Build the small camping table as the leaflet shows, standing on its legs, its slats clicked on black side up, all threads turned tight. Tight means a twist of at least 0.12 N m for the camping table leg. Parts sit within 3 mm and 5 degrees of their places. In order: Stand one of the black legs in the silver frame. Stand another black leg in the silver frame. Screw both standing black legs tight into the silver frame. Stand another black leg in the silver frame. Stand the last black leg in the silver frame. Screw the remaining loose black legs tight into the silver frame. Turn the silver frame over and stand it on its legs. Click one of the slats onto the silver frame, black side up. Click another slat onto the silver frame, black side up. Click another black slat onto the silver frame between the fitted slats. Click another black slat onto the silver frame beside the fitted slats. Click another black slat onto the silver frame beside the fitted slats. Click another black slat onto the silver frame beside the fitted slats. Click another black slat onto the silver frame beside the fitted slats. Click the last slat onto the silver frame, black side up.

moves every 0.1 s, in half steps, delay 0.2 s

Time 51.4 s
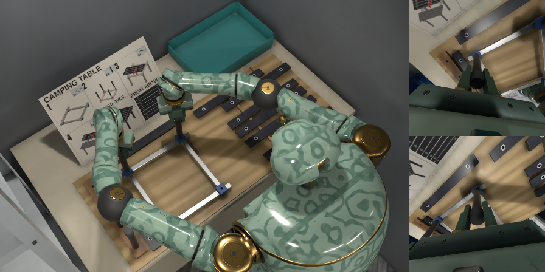C560 R469845468500600500599500511025e539787453 L423845436500600500598500481025e438777365

R500498498500610498500 L504500499500610500500
R501498496500610498500 L504500499500612500500
R503498496500612498500 L504500501500612500500
R503498496500610498500 L504500501500610500500
R501498496500610498500 L504500499500610500500
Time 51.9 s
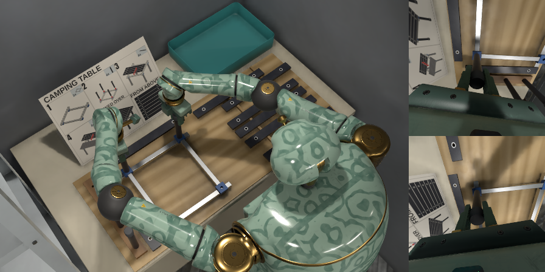C560 R468845469500600500569500427025e539788453 L423845436500600500544500410025e438776366

R501498496500604498500e495510495 L504500499500604500500
R502498498500566498500 L504500499500566500500
hold
L504500499500504500500
hold
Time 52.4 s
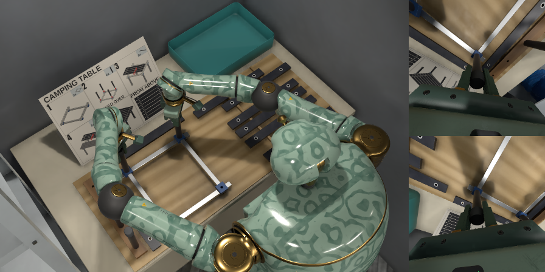C560 R468845468500600501477501403025e539790453 L423845436499600500449499414025e438775366

hold
R502498498500500498517 L504500499500500500517
hold
hold
hold
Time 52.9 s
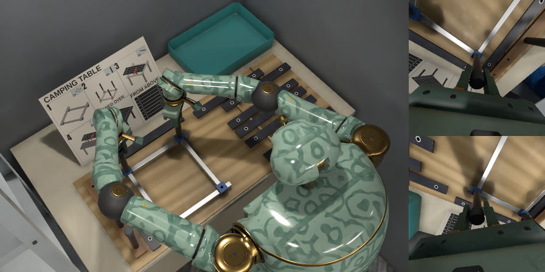C560 R468845468500600501475501403042e539790453 L423845436499600500447499415041e438775366

R502498500500492500500 L500498500500490500500
R502498500500454500500 L500498500500452500500
R502500500498412500500 L502498500500412500500e502494502
R500500498498390500500 L502498500500392502500
R500498498500386500500 L500498500500388502500
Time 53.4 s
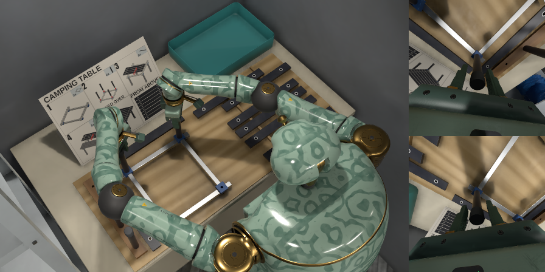C560 R468845468500600501498501400042e539789452 L423845436500600499469499405042e438776366

R500498500500386502500 L500500498502386500500
R500500500500386502500 L500498498502386500500
R500498500500388500500 L502498500500386500500
R500498500500388500500 L502498500500386500500
R500498498498386500500 L500498500500386500500
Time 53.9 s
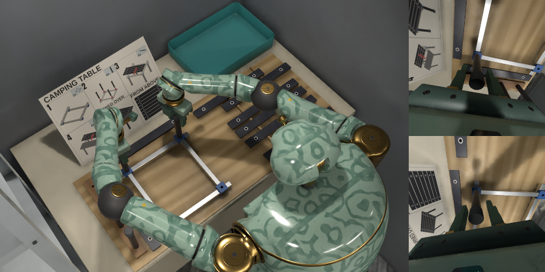C560 R468845468500600500585500448042e539788452 L423845436499600500566500425042e438775366

R500498500500386500500 L500498498500386500500
R500498500500386500500 L502500500500386502500
R500500500498386500500 L502500500500388502500
R500500500498386502500 L500500500500388500500
R500498498500388502500 L500498500500388500500
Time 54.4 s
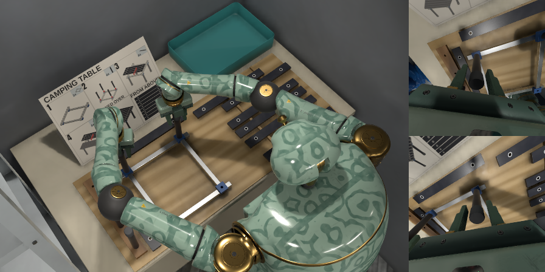C560 R468845468501600501592499538042e538787451 L423845436499600500600501509042e438777366

R502498500500388502500 L500498500500386500500
R500498500500386500500 L502498498500386502500
R500498500500386500500 L502498498500388502500
R500498498498388500500 L500498500500388500500
R502500500500388500500 L500500500500386500500
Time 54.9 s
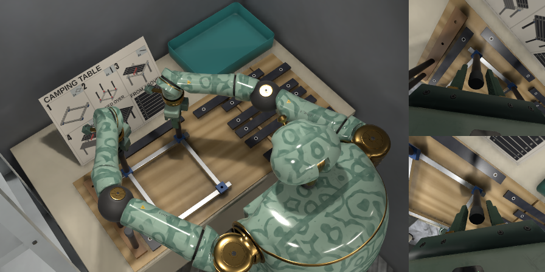C560 R468845468501600501503499600042e538786451 L423845436499600500533501595042e438778365

R500500498500386500500 L502500500500386500500
R500498500498386500500 L502498498500386500500
R500498500498386500500 L500498498500388500500
R500498500500386502500 L500500500500386502500
R500500500500394502500 L500500500500394502500
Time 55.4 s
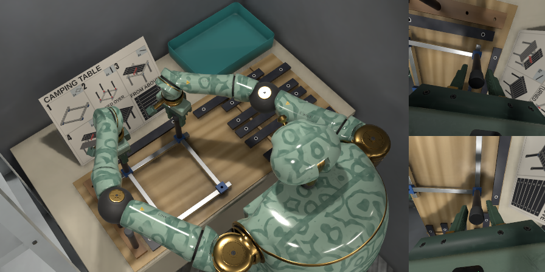C560 R468845468501600500421500561042e537786449 L423845436500600500443500582042e437780365

R502498500500434500500 L500498500500434500500
R502498498500476500500 L502498498500476500500
R500498498500496500500 L502498498500496500500
R502500500500500500476 L502498500500500500476
hold
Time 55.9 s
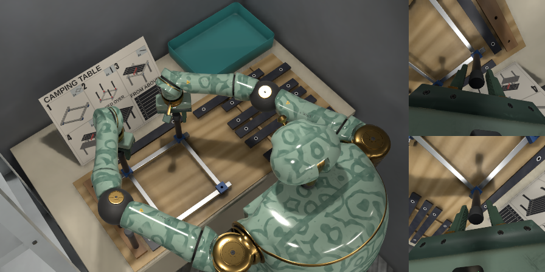C560 R468845468500600501400500494042e538785450 L423845436499600500403499524042e437782365

hold
R500498498
hold
hold
R500498498500546500490 L500500500500546500490
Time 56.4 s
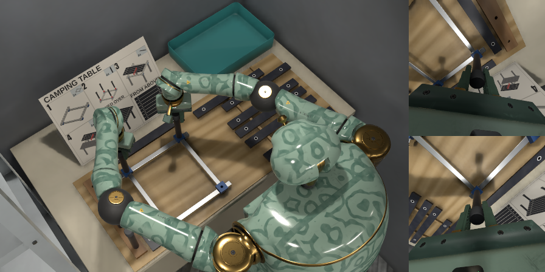C560 R468845468500600501400500494025e538785450 L423845436499600500403499524025e437781365

R500498498500592500500 L500500500500590500500
R500498498500610500500 L500500500500610500500
R500498498500610500500 L500500500500610500500
R500498500500610500500 L500500500500610500500
R502498500500610500500 L502500500500610500500
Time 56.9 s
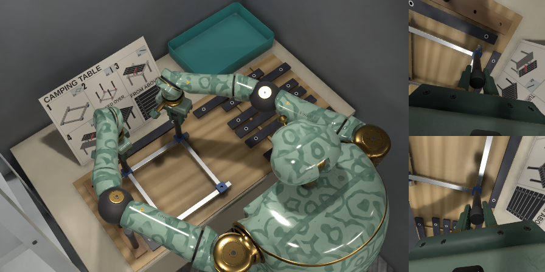C560 R468845468500600501416500554025e537786450 L423845436499600500436500577025e437781365

R502498500500610500500 L502500500500612500500
R502498500500610500500 L502500500500612500500
R502498498500612498500 L500500500498612500500
R502498498500612498500 L500500500498610500500
R502498498500612498500e500510498 L502500500498610500500
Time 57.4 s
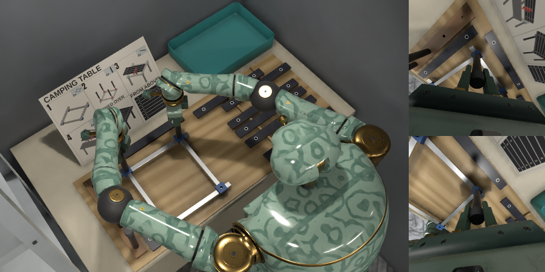C560 R468845468500600501491499600025e538786450 L423845436499600500521500598025e437779365

R502498498500610500500 L502500500500612500500
R502498498500610500500 L502500500500612500500
R500498498500612498500 L502500500498612500500
R500498498500612498500 L502500500498610500500
R501498496500610498500 L504500501498610500500
